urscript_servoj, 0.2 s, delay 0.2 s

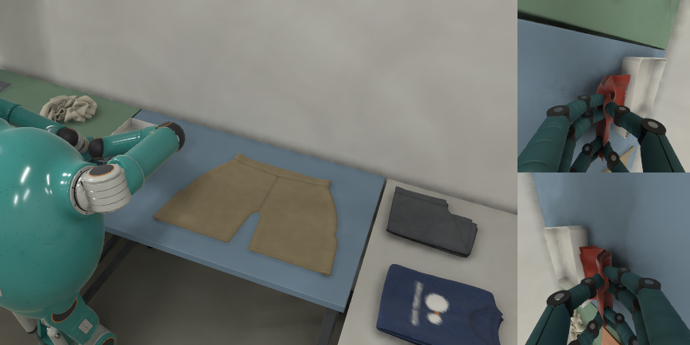R joints 97 15 -100 97 -146 69 112, 471 130 857, 67 22 -71, -70 -14 -70, 0, tips 0 -7 146, 12 8 146, -12 6 148. L joints 54 64 -70 131 -163 79 96, 457 211 854, 69 4 -72, 71 14 69, 0, tips 0 10 144, 12 -7 145, -12 -3 146. Torso joints 478. Base. Camera -746 -1059 2093, 71 36 -60, 51 -85 9
servoj([1.6944, 0.2560, -1.7501, 1.6987, -2.5511, 1.2080, 1.9501]) # right
rq_move(255) # right
set_thumb([0.000, -0.007, 0.146]) # right
set_index([0.012, 0.008, 0.146]) # right
set_middle([-0.012, 0.006, 0.148]) # right
servoj([0.9449, 1.1115, -1.2194, 2.2862, -2.8455, 1.3708, 1.6813]) # left
rq_move(255) # left
set_thumb([0.000, 0.010, 0.144]) # left
set_index([0.012, -0.007, 0.145]) # left
set_middle([-0.012, -0.003, 0.146]) # left
set_torso([0.478])
set_base([0.000, 0.000, 0.0000])

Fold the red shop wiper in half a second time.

servoj([1.6774, 0.2536, -1.7437, 1.7318, -2.5269, 1.2316, 1.9592]) # right
set_thumb([0.000, 0.007, 0.138]) # right
set_index([0.012, 0.000, 0.142]) # right
set_middle([-0.012, -0.007, 0.141]) # right
servoj([0.9263, 1.1083, -1.2202, 2.3152, -2.8171, 1.3908, 1.6864]) # left
set_thumb([0.000, 0.000, 0.139]) # left
set_index([0.012, 0.000, 0.142]) # left
set_middle([-0.012, 0.005, 0.142]) # left
